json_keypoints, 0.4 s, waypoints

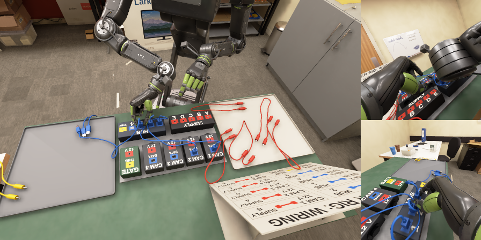R 547 -2 61, 59 22 -78, 50 -86 14, 2, tips 22 37 123, 18 63 126, 6 44 70, -10 42 60, -22 39 55. L 422 118 152, 69 -22 -69, -72 -10 -69, 12, tips 15 -27 124, 15 -66 125, 6 -43 74, -10 -41 66, -21 -39 59. Base. Camera 855 234 625, -55 -14 -82, -32 95 5
{"right": {"points": [476.4, -28.1, 154.6, 542.0, 7.4, 59.9, 553.0, -11.5, 63.0], "thumb": [22.4, 36.6, 122.9], "index": [18.0, 63.3, 126.1], "middle": [6.4, 44.0, 70.0], "ring": [-10.1, 42.0, 60.4], "little": [-21.5, 39.4, 55.5]}, "left": {"points": [339.7, 144.3, 235.0, 410.6, 116.0, 141.1, 434.0, 119.2, 163.4], "thumb": [15.0, -27.3, 124.5], "index": [15.2, -66.1, 125.2], "middle": [6.4, -43.4, 74.3], "ring": [-9.9, -40.6, 65.6], "little": [-21.5, -39.5, 59.2]}, "base": [0.0, 0.0, 0.000]}

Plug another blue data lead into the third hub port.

{"right": {"points": [480.5, -31.2, 159.9, 540.5, 13.9, 64.6, 559.0, -17.3, 68.4], "thumb": [9.6, 22.1, 124.2], "index": [14.8, 65.1, 125.0], "middle": [6.4, 44.0, 74.0], "ring": [-10.0, 41.4, 63.7], "little": [-21.5, 39.4, 59.5]}, "left": {"points": [340.6, 144.5, 234.8, 411.5, 116.2, 140.7, 434.9, 119.4, 163.0], "thumb": [15.1, -27.3, 124.5], "index": [15.5, -66.2, 125.2], "middle": [6.4, -43.2, 74.7], "ring": [-9.9, -40.6, 65.1], "little": [-20.9, -38.9, 58.3]}, "base": [0.1, -0.1, 0.000]}
